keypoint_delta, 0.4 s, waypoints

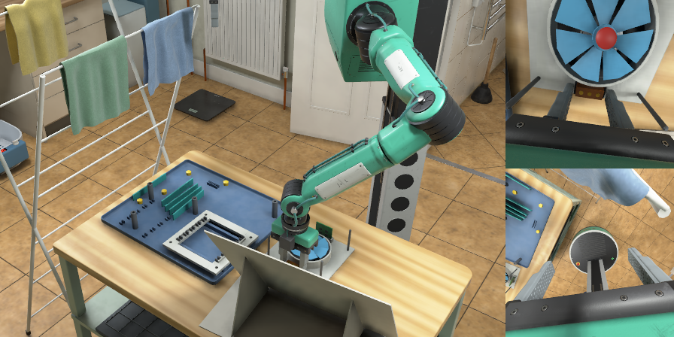R -110 721 1816, 0 100 0, -6 0 100, 110. L 109 1129 1182, 0 100 0, 81 0 -59, 48. Base. Camera 2018, 0 58 82, 100 -1 0

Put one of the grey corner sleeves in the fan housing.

R500500500501500501501500501 L500420504499501500499501500 B500500500
